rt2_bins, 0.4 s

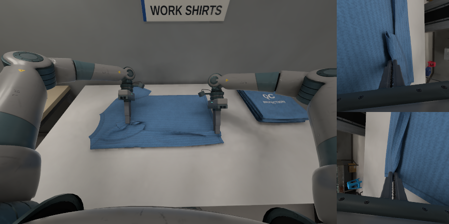R 456 -231 29, -73 -5 -68, 68 5 -73, 5. L 494 247 30, -73 -6 -68, -68 -6 74, 3. Base. Head 3 49. Camera 134 4 537, 66 3 -75, 5 -100 0

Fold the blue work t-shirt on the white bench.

0 128 128 128 128 128 128 242 129 128 128 128 128 128 255 128 128 128 128 128
